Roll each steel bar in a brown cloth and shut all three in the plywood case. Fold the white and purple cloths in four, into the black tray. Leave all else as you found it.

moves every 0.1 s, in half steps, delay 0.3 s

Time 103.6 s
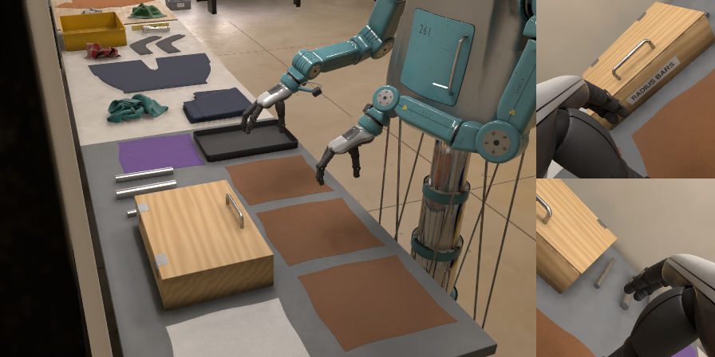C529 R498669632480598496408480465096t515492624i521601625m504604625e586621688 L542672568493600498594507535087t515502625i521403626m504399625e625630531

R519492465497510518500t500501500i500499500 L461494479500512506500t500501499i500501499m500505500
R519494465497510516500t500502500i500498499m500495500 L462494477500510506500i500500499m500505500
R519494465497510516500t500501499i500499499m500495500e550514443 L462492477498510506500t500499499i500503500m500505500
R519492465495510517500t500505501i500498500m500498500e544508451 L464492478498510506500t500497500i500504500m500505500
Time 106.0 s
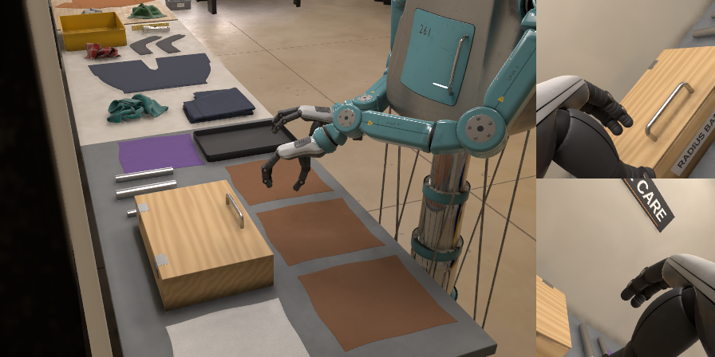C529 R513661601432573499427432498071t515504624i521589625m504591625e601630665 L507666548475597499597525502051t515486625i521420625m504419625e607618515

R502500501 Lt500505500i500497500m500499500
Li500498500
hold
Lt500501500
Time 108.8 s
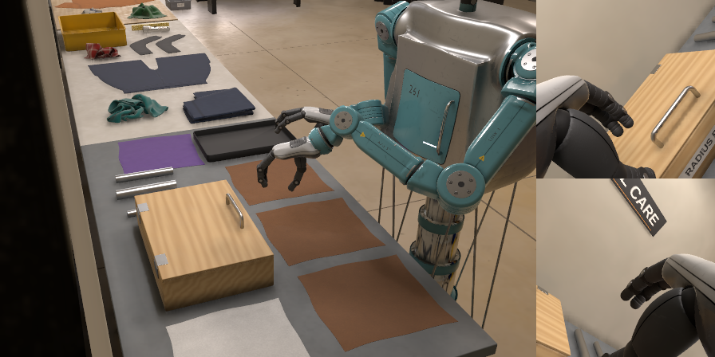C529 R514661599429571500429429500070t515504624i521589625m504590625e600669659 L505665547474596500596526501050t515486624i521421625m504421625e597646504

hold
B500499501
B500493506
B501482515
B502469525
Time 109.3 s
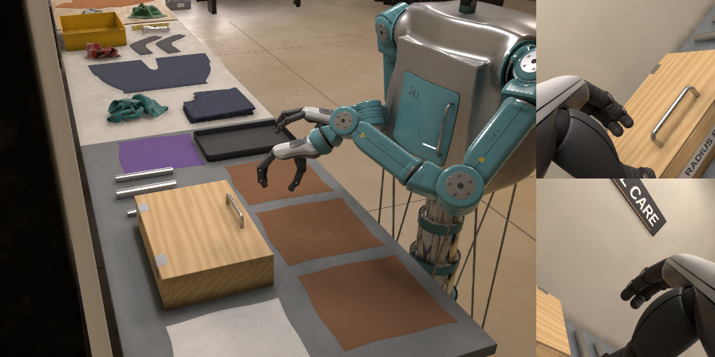C529 R514661599429571500429429500070t515504624i521589625m504590625e600669659 L505665547474596500596526501050t515486624i521421625m504421625e597646504

B503458534
B504449542
B505443547
B505439550
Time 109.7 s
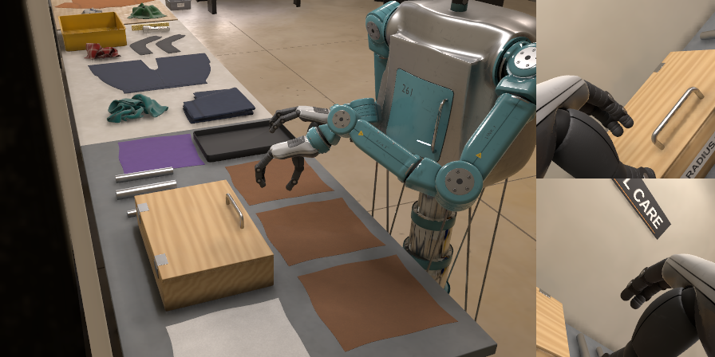C529 R508661601429570495430429495070t515504624i521589625m504590625e589669668 L502665549474596498596526508050t515486624i521421625m504421625e597646513

B505439550
B505442548
B504448544
B503456537
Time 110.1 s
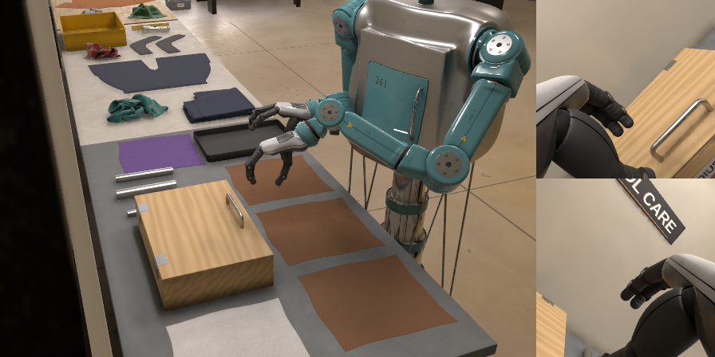C529 R495661606431570485431429485070t515504624i521589625m504590625e570669681 L497665554474596495594526521050t515486624i521421625m504421625e596646528

B503466529
B502478519
B500491508
hold
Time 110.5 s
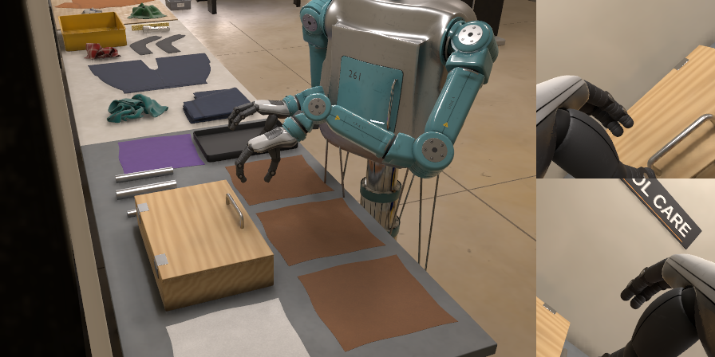C529 R482661608433571476433429477070t515504624i521589625m504590625e546669693 L491665557475597491591526533050t515486624i521421625m504421625e592646545

hold
hold
hold
hold
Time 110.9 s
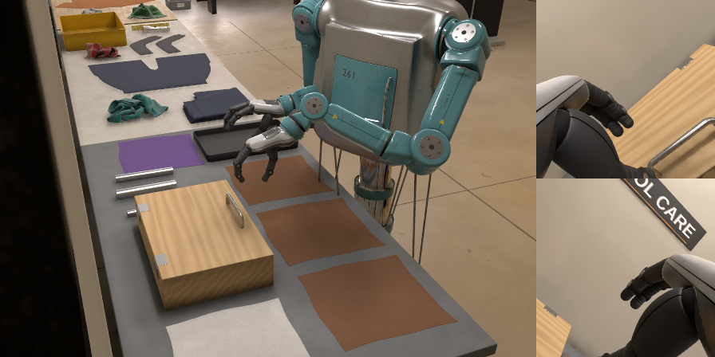C529 R481661608434570475434429475070t515504624i521589625m504590625e540669695 L490665556475596491590526535050t515486624i521421625m504421625e591646549

hold
L488514497501500498500t500499500i500501500m500501500
L476528496502500494500m500502500
L469534496502502494500t500496500i500503500m500501500
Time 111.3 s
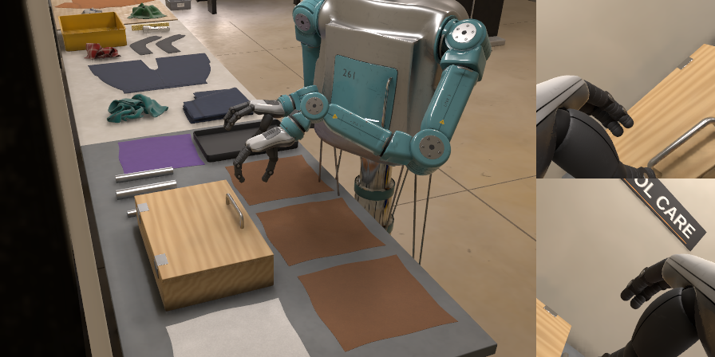C529 R480661608434571475434429475070t515504624i521589625m504590625e540669695 L490665557475597491590526535050t515486624i521421625m504421625e591646549

L472532495502502494500t500498500i500502500m500502500
L478530495502502494500t500496500i500502500m500501500
L480528496500502494500t500499500m500502500
L484528497t500497500i500503500m500501500
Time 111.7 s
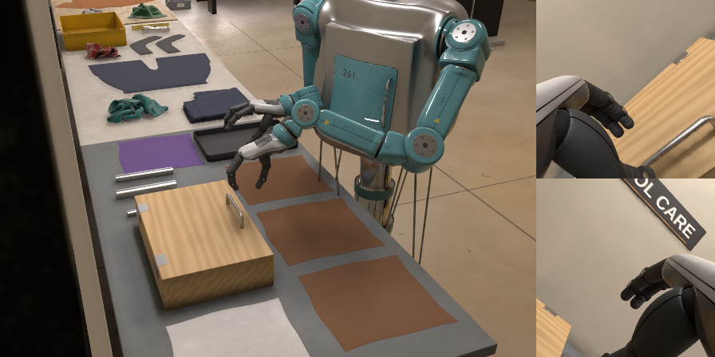C529 R480661608434571475434429475070t515504624i521589625m504590625e540669695 L484672556479598493591522535046t515483624i521423625m504422625e587646551

L486526496502500496500t499500500i500501500m500502500
L493526497t500497500i500502500m500501500
L494526498t500499500m500502500
L496528498t500498500i500503500m500501500
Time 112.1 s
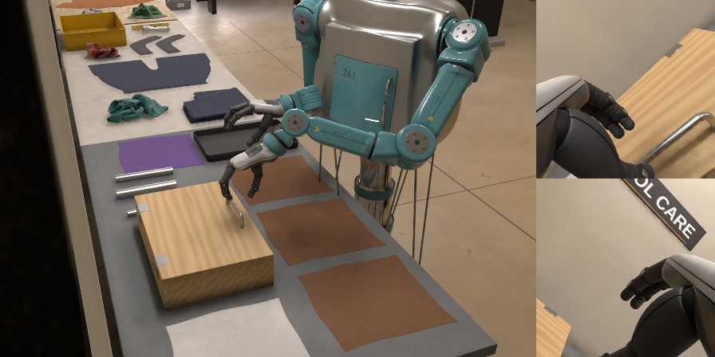C529 R480661608434571475434429475070t515504624i521589625m504590625e540669695 L481678555483598494592518534042t515481624i521425625m504424625e583645553

L496526498t500493499i500505499m500502500
L496524498t500499500i500501500m500500501
L496520500t500495500i500503500m500502500
L498514499t500501500i500499500m500502500
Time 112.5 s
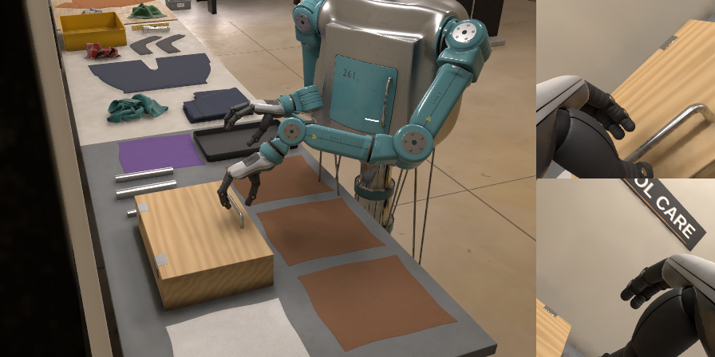C529 R480661608434571475434429475070t515504624i521589625m504590625e540669695 L480684554484598494592517534036t515478624i521428625m504426625e583646555

L498510499t500498500i500502500
Lt500502500i500499500
Lm500501500
hold
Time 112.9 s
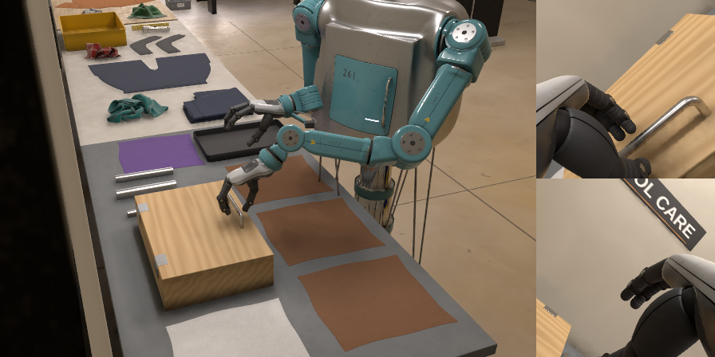C529 R480661608434571475434429475070t515504624i521589625m504590625e540669695 L479687554483598494592518534032t515476624i521430625m504427625e582647556

Lm500501500
Lt500496500i500503500m500501500
Lt500499500i500502500m500502500
Lt500498500m500501500
Lt500491498i500506499m500504499
Lt500499500i500501500m500501500
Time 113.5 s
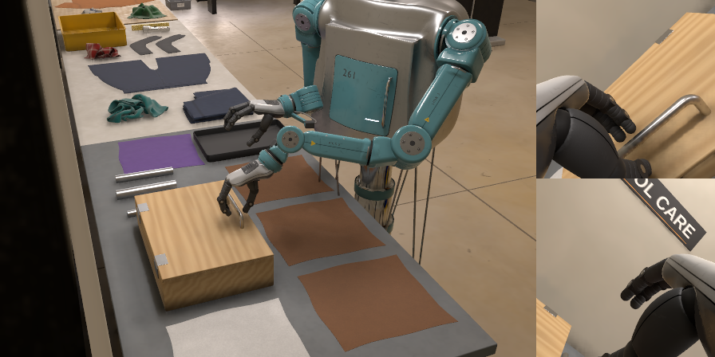C529 R480661608434571475434429475070t515504624i521589625m504590625e540669695 L479687554483598494592518534031t515476624i521430625m504429625e582647556

Lt500494499i500505499m500503499
Lt500504502i500498501m500500501
Lt500499500i500501500m500501500
Lt500502501i500500501m500501501
Lt500497500i500502500m500501500
Lt501490498i500506498m500503499
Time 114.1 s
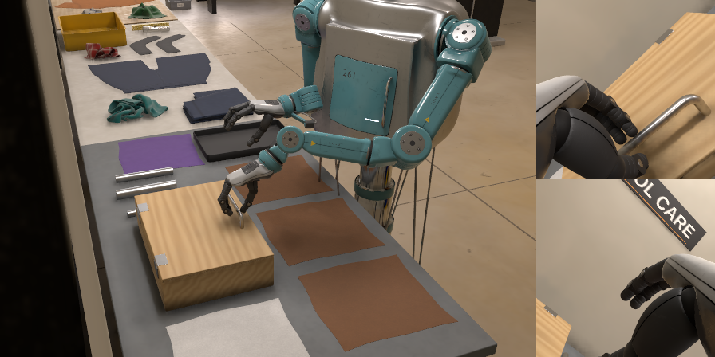C529 R480661608434571475434429475070t515504624i521589625m504590625e540669695 L479687554483598494592518534024t515472624i521434625m504432625e582647556

Lt500499500i500502500m500501500
Li500499500m500502500
Lt499501501i500501501m500504501
Lt500499500i500501500m499500500
Lt500492498i500505499m500502499
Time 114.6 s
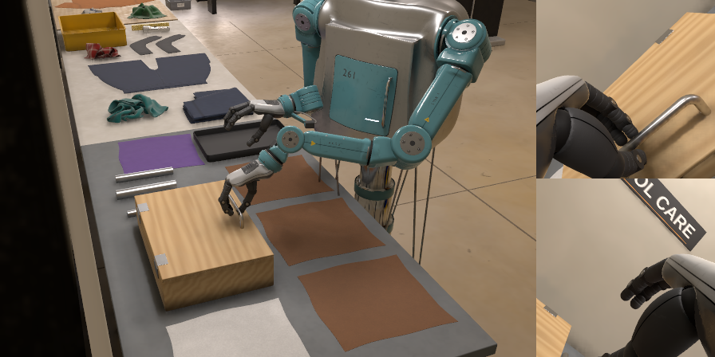C529 R480661608434571475434429475070t515504624i521589625m504590625e540669695 L479687554483598494592518534016t516467624i521438625m504435625e582647556

Lt500499500i500501500m500501500
Lt500495499i500503499m500504499
Lt501490497i500506498m500505499
Lt502484494i500511496m500506497
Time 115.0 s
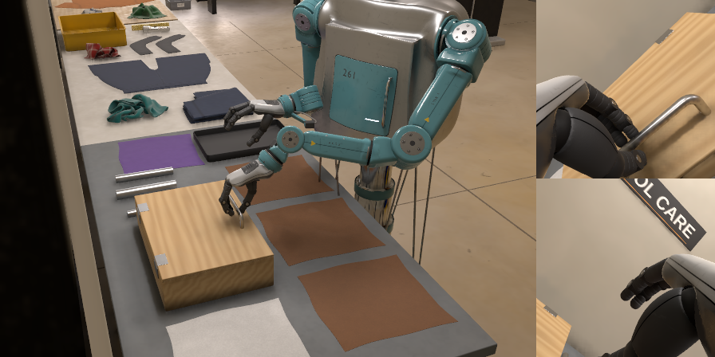C529 R480661608434571475434429475070t515504624i521589625m504590625e540669695 L479687554483598494592518534012t515465623i521440625m504437625e582647556

Lm500505498
hold
hold
Lt501487495i499508497
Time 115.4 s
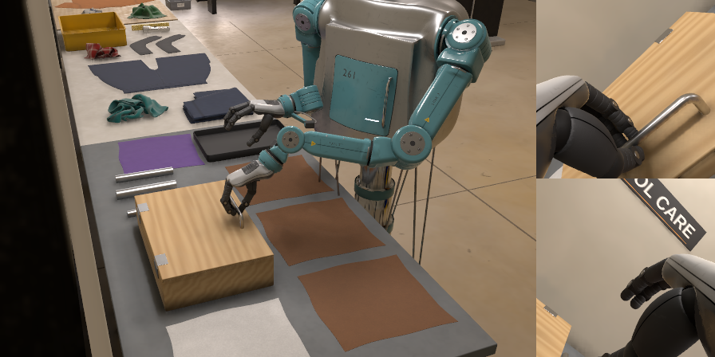C529 R480661608434571475434429475070t515504624i521589625m504590625e540669695 L479687554484598494592518534005t516462623i521443624m504442623e583647556

hold
Lt501486495i499509497
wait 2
L498496499
L498494499
L498488499
L496484498
L494480498
L494476498499500502500
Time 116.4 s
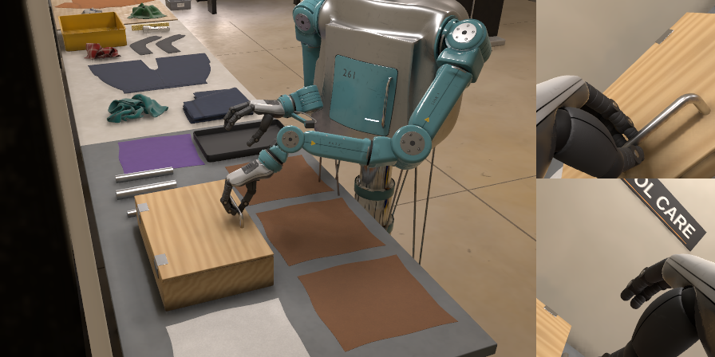C529 R480661608434571475434429475070t515504624i521589625m504590625e540669695 L479687554483598494592518534004t515462623i521444624m504442623e582647556

L493470497
L491468496499500502500
L486464496499500502500
L486462496t501491497i499508497m501503500e487480490
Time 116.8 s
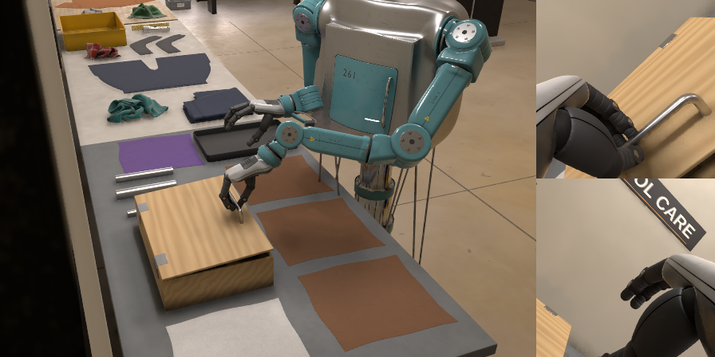C529 R480661608434571475434429475070t515504624i521589625m504590625e540669695 L478682554483598494592518534004t515462623i521444624m504442623e581645555

L484460496499500502500e485478489
L483460495499500502500m500502500e485478494
L481458494498500504500t501491497i500508497m500502500
L479456493
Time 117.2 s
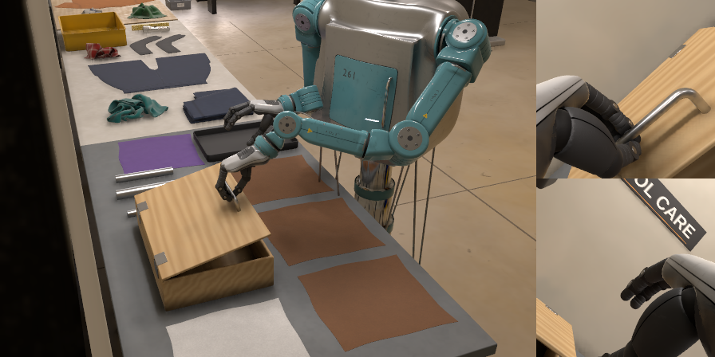C529 R480661608434571475434429475070t515504624i521589625m504590625e540669695 L476675553482598493592519534000t515456621i520446623m504445623e578641553

L478458491499500502500i500509497
L475458492498500504500t501490496m500502499
L475460492i499510496e479466493
L475464492m500502499e480458490
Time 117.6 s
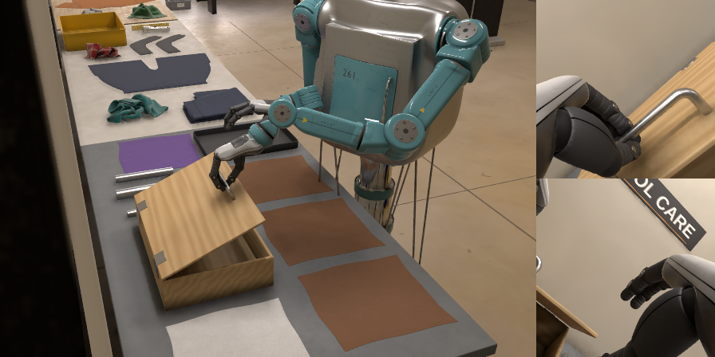C529 R480661608434571475434429475070t515504624i521589625m504590625e540669695 L472668552480598492592521534000t515456622i521446623m505447623e576638553

L475464492498502504500t502490496e481456488
L475468492e482456490
L475470492i500511496e481456494
L478472491501500503500t502489495i500510496e483458495
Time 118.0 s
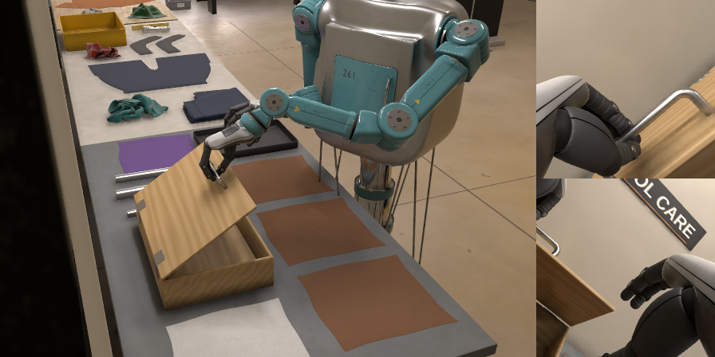C529 R480661608434571475434429475070t515504624i521589625m504590625e540669695 L466659549479597492591523534000t515456622i520446624m504447623e570628552

L482476492e486466498
L483480495499500502500e486472503
L486482496t502489496e488478504
L489486495499500502500e491480501
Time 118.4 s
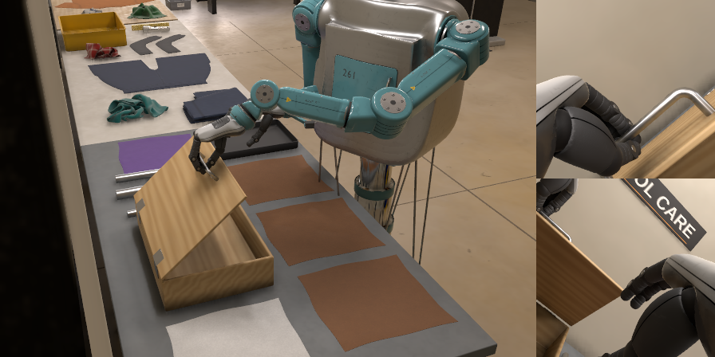C529 R480661608434571475434429475070t515504624i521589625m504590625e540669695 L461654547477597492591524533000t515455622i521446624m504447623e566620551

L493488497e496482498
L496490498499500502500e499486497
Lt502488495m500503499e499492497
hold
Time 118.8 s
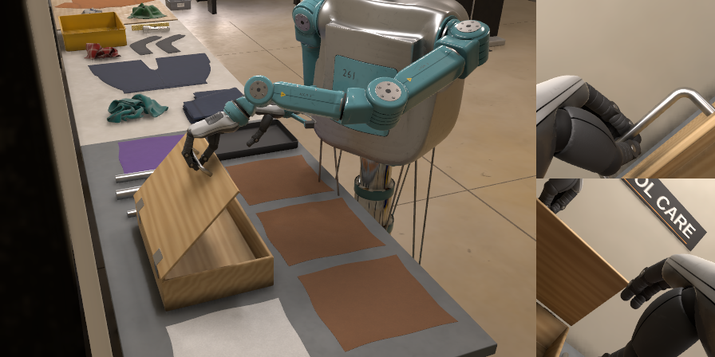C529 R480661608434571475434429475070t515504624i521589625m504590625e540669695 L458651546476597491591525533000t515455622i521446624m504447623e564616552

hold
R480472485498500504500e450508479 Li499511496
R460444470497500507500e406510456
R452438465496500509500e413506444
